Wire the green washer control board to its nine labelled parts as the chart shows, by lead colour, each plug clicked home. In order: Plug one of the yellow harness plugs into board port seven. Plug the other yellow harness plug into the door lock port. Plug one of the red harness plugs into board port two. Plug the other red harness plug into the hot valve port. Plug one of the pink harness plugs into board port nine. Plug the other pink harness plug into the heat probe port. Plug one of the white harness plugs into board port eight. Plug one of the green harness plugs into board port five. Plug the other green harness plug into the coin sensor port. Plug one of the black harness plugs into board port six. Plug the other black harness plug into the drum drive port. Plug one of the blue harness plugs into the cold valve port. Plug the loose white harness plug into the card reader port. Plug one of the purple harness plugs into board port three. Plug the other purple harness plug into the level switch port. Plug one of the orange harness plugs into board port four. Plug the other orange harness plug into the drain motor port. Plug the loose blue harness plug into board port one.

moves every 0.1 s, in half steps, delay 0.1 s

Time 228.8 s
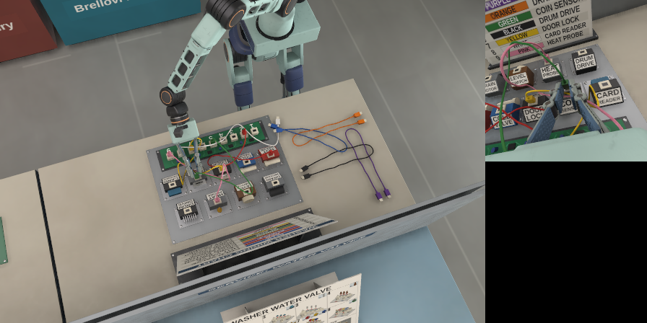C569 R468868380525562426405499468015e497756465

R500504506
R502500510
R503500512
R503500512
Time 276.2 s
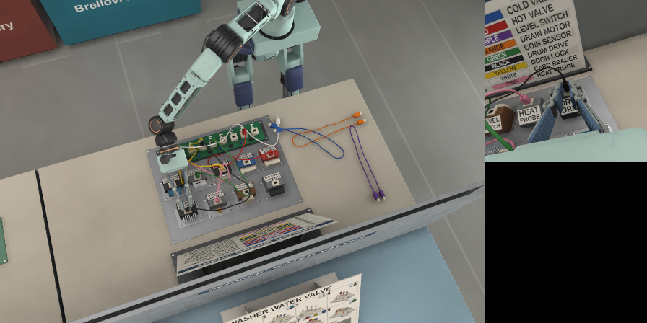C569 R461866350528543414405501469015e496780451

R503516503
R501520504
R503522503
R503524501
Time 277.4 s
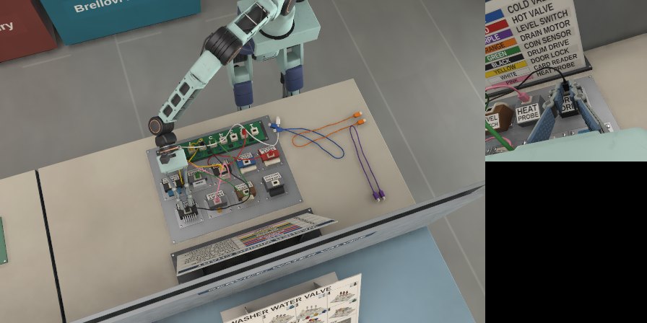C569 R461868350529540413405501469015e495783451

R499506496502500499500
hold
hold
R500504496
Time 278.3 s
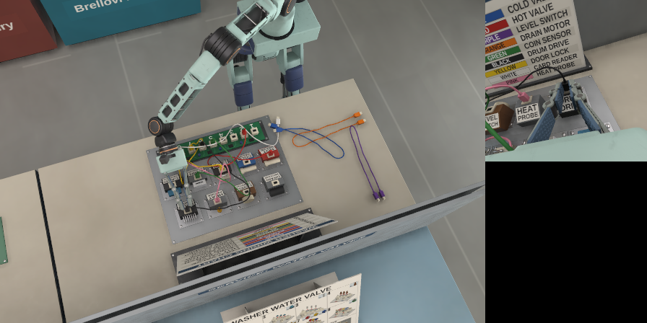C569 R461868350529540413405501468015e494783451

hold
R500500500
R500500500
R500498500
R500496500
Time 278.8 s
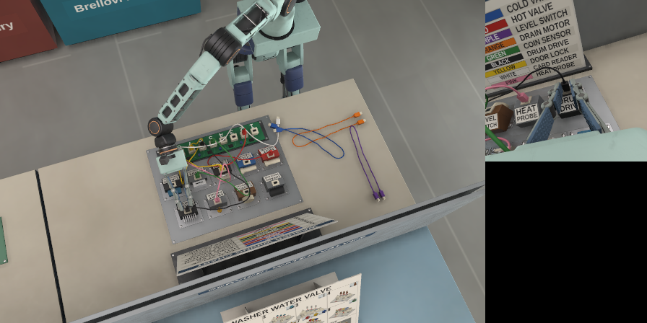C569 R461868350529540413405501468020e494783451

R500496500
hold
R500500500500500500480
hold
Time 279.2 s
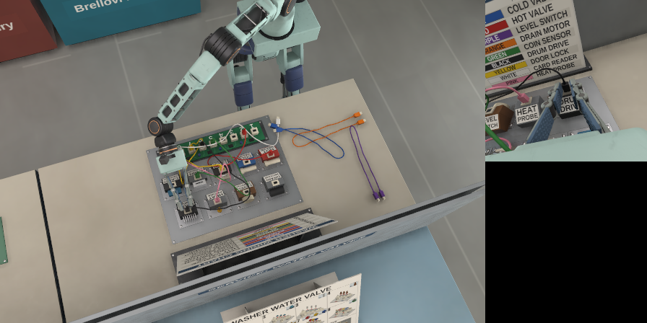C569 R461868350529540413405501468020e494783451

hold
hold
hold
hold
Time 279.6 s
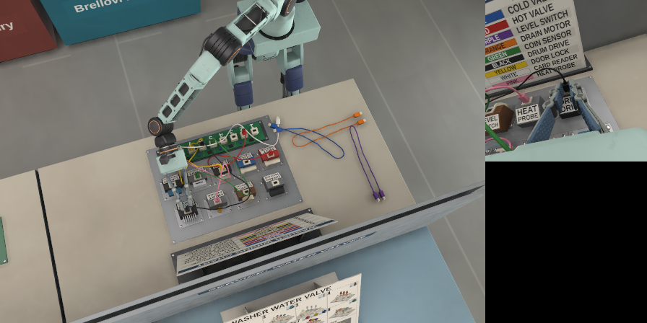C569 R461868350530540413405501468015e494783451

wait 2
R498502501
R498504501
R498508501
R498510501
R497514499
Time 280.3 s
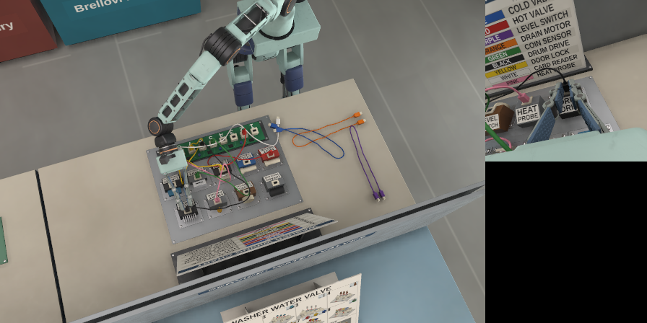C569 R461868350530540413405501468015e494783451

R497516499503502501500
R497518499
R497522499
R497524499
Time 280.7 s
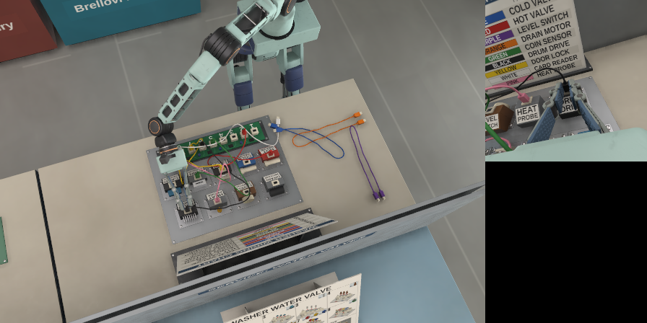C569 R461868350530539413405501468015e494784451

R497528499
R497530499
R497534499
R499536498
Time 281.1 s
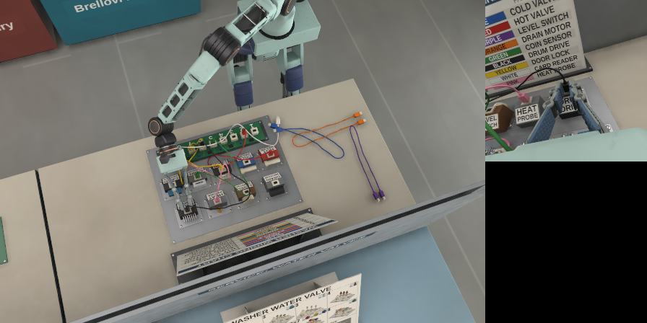C569 R461868350530538412405500468015e493784451

R499538498
R497542499
R497544499
R499506496502500499500
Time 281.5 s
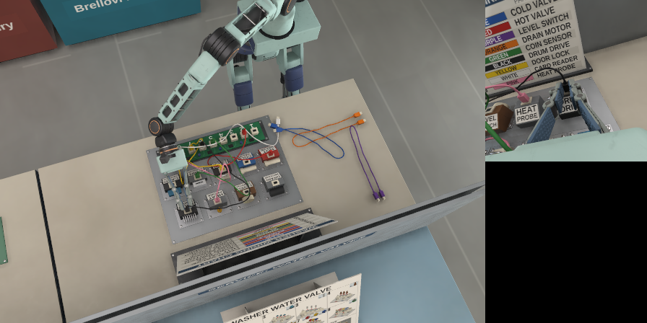C569 R461868350530537412405500468015e493785451

hold
hold
R499504496
hold
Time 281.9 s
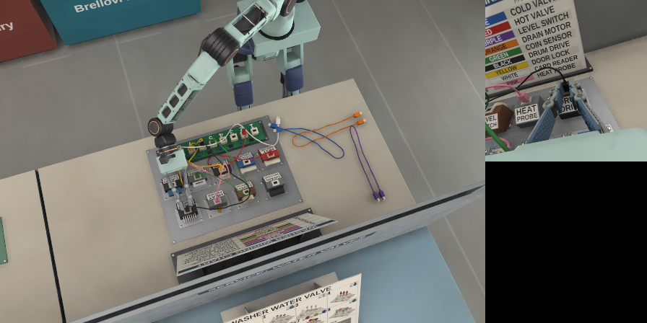C569 R461868350530537412405501468015e493785451

hold
R499502498500500500500
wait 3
R500500500
hold
hold
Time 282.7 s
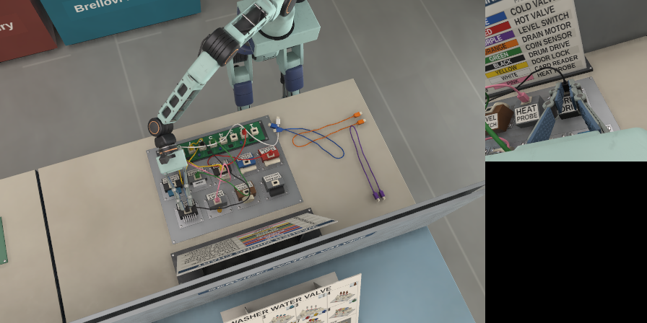C569 R461868350530537412405500468015e493784451

hold
R500500500500500500510
R500500500500500500509
hold
hold
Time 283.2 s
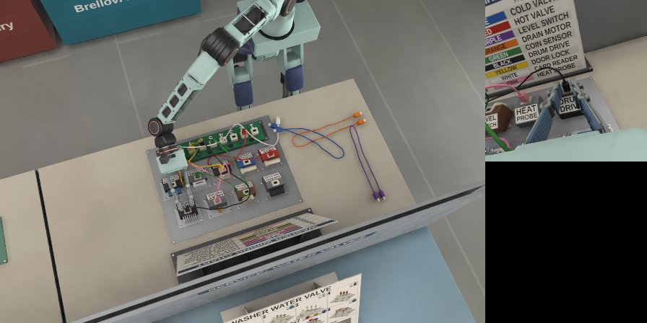C569 R461868350530537412405500468024e493784451

R499500503
R492494518
R485484538
R480470558
R481454570500500500540
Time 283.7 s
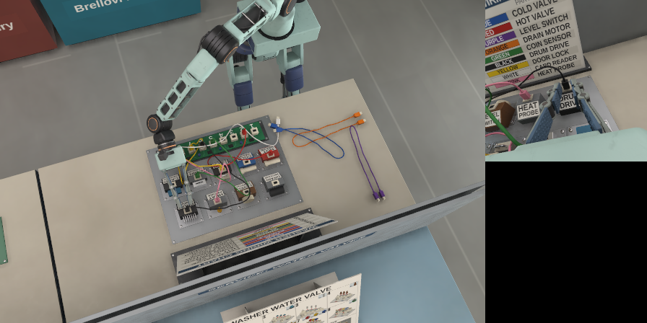C569 R459867354530537412405500468024e492781453

R489428575505498502540
R507410571510492504540
R533410567522484506540e553402526
R553422569532480511540
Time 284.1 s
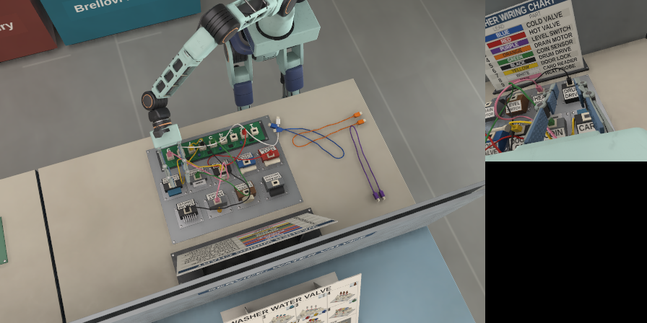C569 R457852369530541414406500467045e494765460

R570436573539476517540
R579456579540472521540
R583472583541472522537
R583488585541472522500
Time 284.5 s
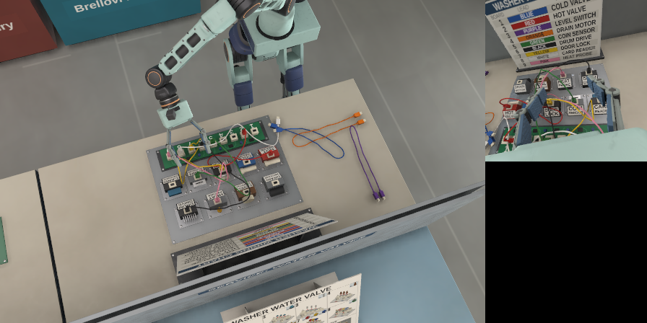C569 R471838386536565433412499452102e511744467

R583502585540472525500
R582516581539472528500
R581532580537472528500
R576548573534474527500
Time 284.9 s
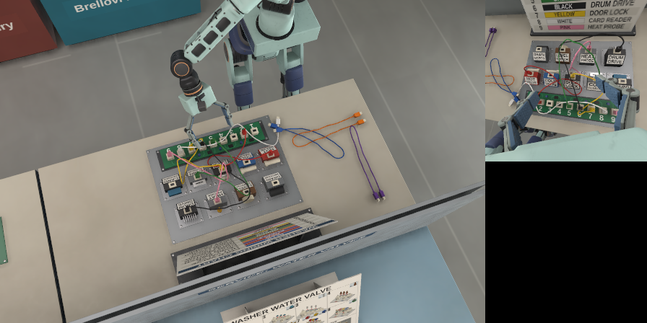C569 R488838404531586460423499436125e528732474

R557560557527480524500e556494499
R539564538517486517500
R521556520
R508540510505498502500
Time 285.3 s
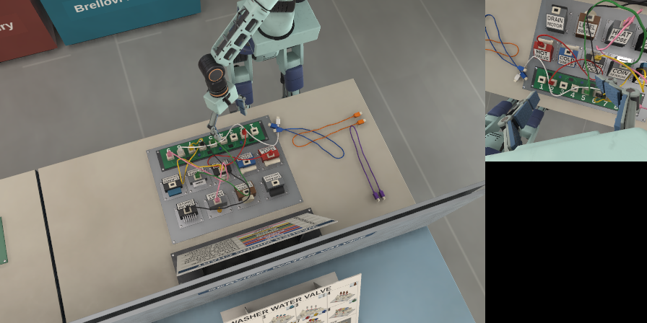C569 R501850416520596481433499426125e540729476

R501520504
R502506499
hold
hold
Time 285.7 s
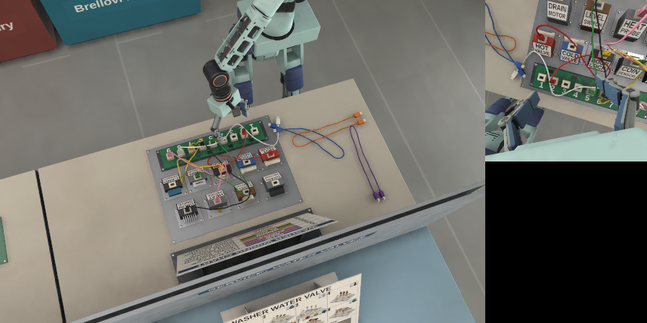C569 R502855418519597483434500425125e540731474

R503480507501498502460
R510458520501494504460
R524446544510484513460
R539450564520472524460
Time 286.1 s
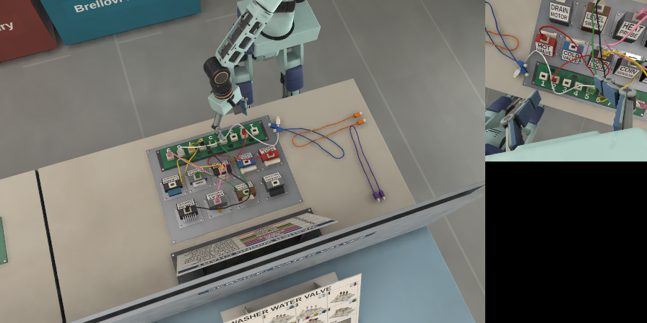C569 R503851419518597484435500424115e541728478

R552460572524464533460
R560474571524462538460
R571488560523460541460
R582502543520456546465
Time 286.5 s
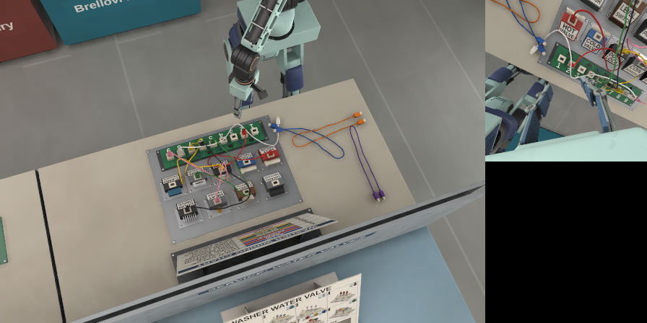C569 R513842434497600500455499411059e550721496

R595522518516454552500
R608538496513452553500
R607558477509456550500
R596574466503460544500
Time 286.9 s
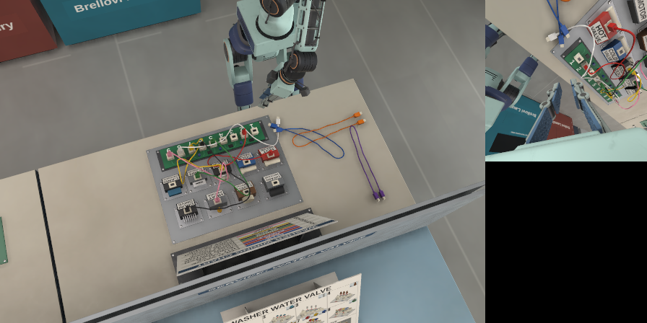C569 R533846439460591504488499401024e564722500

R573584467500470532500
R552582473499480520500
R529574482499488509500
R515562490
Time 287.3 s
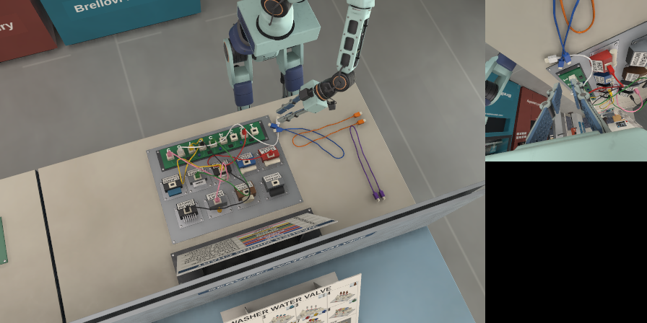C569 R550863432437577493511501401024e595740491

R507544495497498499500
R503528497
R502514499
R500504500
